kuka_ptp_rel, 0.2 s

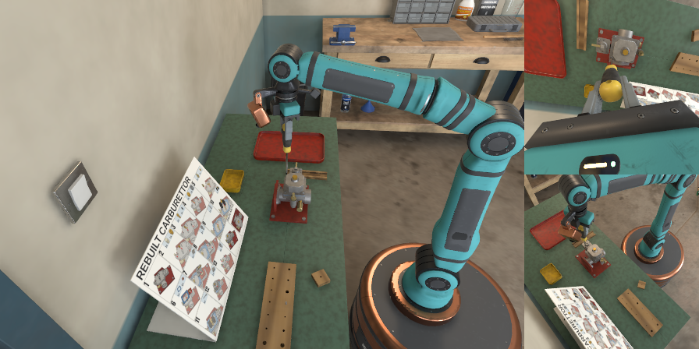R joints -5 -1 83 0 98 -34, 636 50 290, 0 0 -100, -63 77 0, 31. Camera 338 846 871, 33 -67 -66, -91 -41 -4

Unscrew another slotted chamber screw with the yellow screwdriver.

PTP_REL {A1 0.14, A2 -0.11, A3 0.06, A4 0.13, A5 -0.30, A6 22.60}
GRIP(21.6)
